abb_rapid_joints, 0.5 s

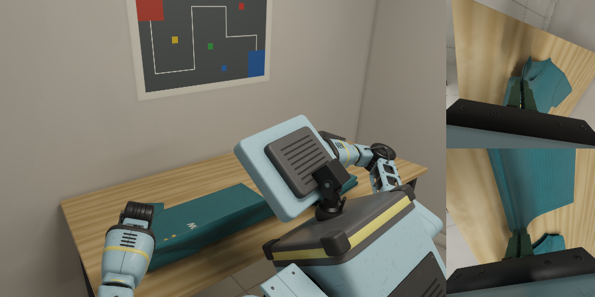R joints 148 56 -92 125 -95 89 -18, 507 -243 112, 42 -3 -91, 90 -6 43, 4. L joints 142 71 -87 110 86 -84 -55, 555 384 111, 42 -3 -91, 91 -7 42, 4. Torso joints 245. Base. Camera -222 652 779, 72 -57 -39, -62 -78 -2
T_ROB_R: MoveAbsJ [148.1,56.4,-91.7,125.2,-95.1,89.0,-17.5], vmax, fine, tool0;
T_ROB_R: g_MoveTo 3.9;
T_ROB_L: MoveAbsJ [141.7,71.3,-87.1,109.8,86.2,-84.0,-55.4], vmax, fine, tool0;
T_ROB_L: g_MoveTo 4.3;
Set_torso [245.3];
Set_base [0.0,0.0,0.0];

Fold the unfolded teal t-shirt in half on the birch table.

T_ROB_R: MoveAbsJ [146.7,58.6,-94.5,132.9,-98.6,87.4,-12.1], vmax, fine, tool0;
T_ROB_R: g_MoveTo 0.6;
T_ROB_L: MoveAbsJ [138.7,76.7,-87.9,117.2,83.9,-81.1,-53.2], vmax, fine, tool0;
T_ROB_L: g_MoveTo 1.6;
